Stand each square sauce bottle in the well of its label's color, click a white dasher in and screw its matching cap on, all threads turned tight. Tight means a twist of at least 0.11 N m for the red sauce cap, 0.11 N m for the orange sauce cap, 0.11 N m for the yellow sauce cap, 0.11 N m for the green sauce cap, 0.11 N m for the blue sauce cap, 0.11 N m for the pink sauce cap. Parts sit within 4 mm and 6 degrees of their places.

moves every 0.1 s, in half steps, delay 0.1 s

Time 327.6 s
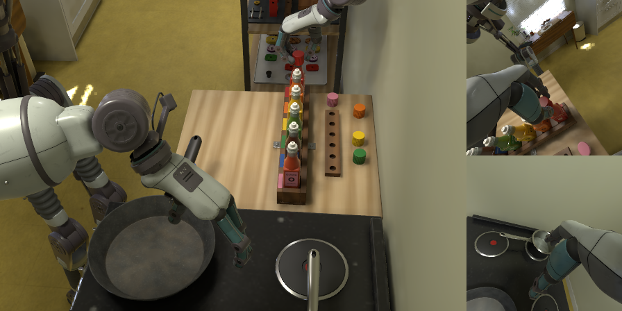C545 R480688394500600500584499445119t521486652i530630654m506630655e344646392 L533725570500600500598500481020t528463653i534421655m508424653e490642640

L501500502t500501500m500499500
Li500499500m500499500
Lt499501500m500499500
L500498500t499502500i500498500m500497500
L501478498500494500500t497507500i499492500m500492500
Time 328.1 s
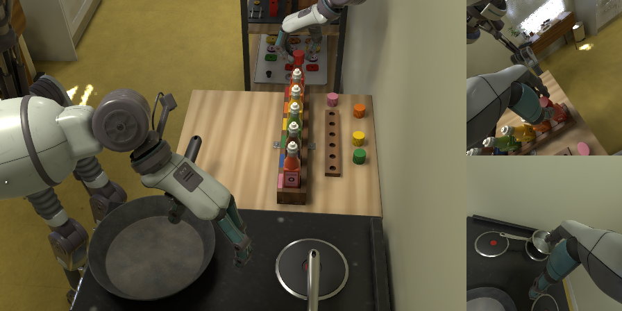C545 R480688394500600500584499445119t521486652i530630654m506630655e344646392 L533725571500600501598500481025t530466653i534418655m508422654e490642640

L502454499498482499500t494510500i499490499m501486500
L506446500496456499500t494508500i499493499e487484534
L508454500494428500500t495503500m501495501e478488550
L517462498494414500500e474496559
L524464496494410498500e468500566
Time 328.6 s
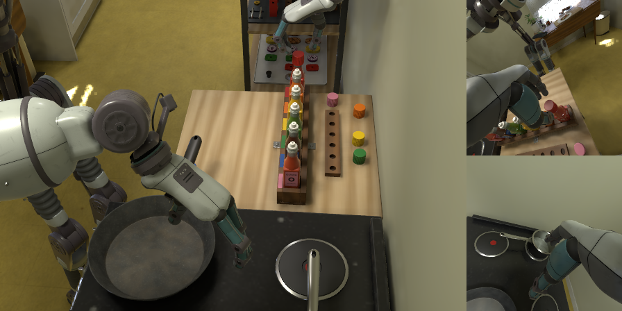C545 R480688394500600500584500445119t521486652i530630654m506630655e344647391 L534715570501600499599500511046t523475653i533409654m509409654e487640646

L529476493492410498500t499500500e466504567
L536480489493410496500e464504565
L539486487493410494500e463504563
L539494486495408495500e461504560
L539498486496408493500e462502556
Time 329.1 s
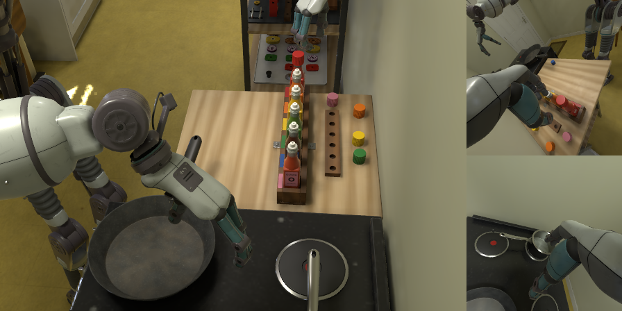C545 R480688394500600500584499445119t521486652i530630654m506630655e344646392 L542708568506600497560499580046t522475653i533409654m509409655e478640662

L543502485496412493500e470502544
L559512480496430493500e490500514
L578524473498452493500e517496476
L589550468499474496500e538502444
L589578468499490498500e546516429
